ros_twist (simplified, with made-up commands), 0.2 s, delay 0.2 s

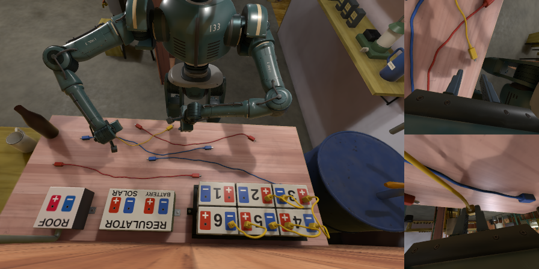R 293 -411 37, -60 -32 -73, 56 -82 -10, 17. L 277 -64 74, -30 -33 -90, -93 -9 35, 40. Base. Camera 767 7 836, -49 4 -87, -2 100 6

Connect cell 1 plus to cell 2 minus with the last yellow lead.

right_twist: {linear: {x: 0.033, y: 0.057, z: 0.074}, angular: {x: 0.56, y: -0.19, z: 0.38}}
right_gripper: {position: 0.000}
left_twist: {linear: {x: -0.005, y: 0.002, z: -0.007}, angular: {x: 0.00, y: 0.00, z: -0.04}}
left_gripper: {position: 0.040}
cmd_vel: {linear: {x: 0.000, y: 0.000}, angular: {z: 0.00}}
